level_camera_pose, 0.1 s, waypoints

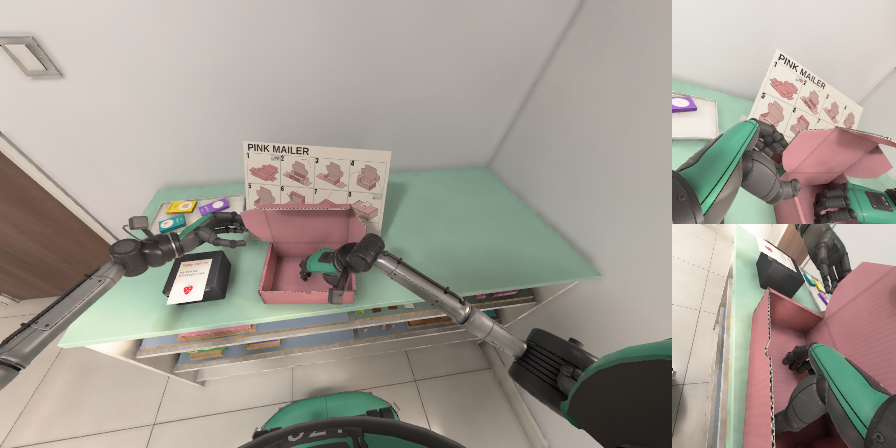R -34 558 299, 0 100 0, -89 0 45, 80, tips 15 -1 124, 21 95 125, 5 93 124, -13 95 122, -28 96 107. L -232 437 376, 94 35 5, 4 3 -100, 50, tips 15 -15 124, 21 -79 125, 4 -80 125, -12 -80 121, -27 -82 109. Base. Head -8 42. Camera 574, 1 73 68, 100 -1 0
R492639325500600500411500545080t500500500i500500500m500500500r500500500l500500500 L442609344594535505504503400050t500500500i500500500m500500500r500500500l500500500 B500500500 E500500

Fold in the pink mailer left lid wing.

R492642324500600500411500546081i500501500m500501501l500499500 L442610339t500499500l500499500 B500501500 E503500
